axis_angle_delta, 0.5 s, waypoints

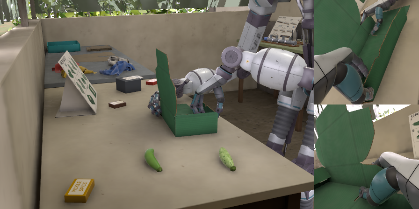R 611 -257 796, 35 77 -53, 91 -14 39, 22, tips 30 44 150, 29 86 155, 6 86 154. L 552 5 844, 4 18 -98, -58 80 12, 34, tips 23 -33 151, 30 -83 153, 6 -94 153. Base. Camera 1411 1058 1285, -48 -83 -28, -86 51 -3

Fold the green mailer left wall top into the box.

right position: -0.2 0.1 -1.2; rotation: -0.37 0.88 0.31 1.1; gripper: 3.7; thumb: -0.8 -1.6 0.4; index: 0.0 -0.2 0.0; middle: -0.1 -0.1 0.0
left position: 0.0 -0.2 -0.3; rotation: 0.49 0.74 -0.46 3.3; gripper: 3.5; thumb: -0.2 0.3 0.1; index: 0.0 0.0 0.1; middle: 0.0 0.5 0.1
base: 0.0 0.0 0.0
